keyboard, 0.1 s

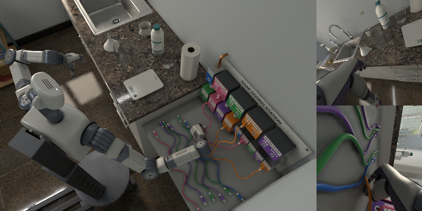R 214 1363 600, 53 67 53, -71 1 70, 7, tips 15 31 124, 15 63 126, 7 44 74, -10 40 66, -22 39 60. L -527 1104 903, 0 100 0, -46 0 -89, 96, tips 15 12 123, 21 -106 124, 4 -106 125, -13 -107 122, -28 -104 102. Base. Camera 1375, -4 87 50, 100 4 0

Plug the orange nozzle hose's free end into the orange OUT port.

R> x7 thumb 0 1 0 index 0 -2 0
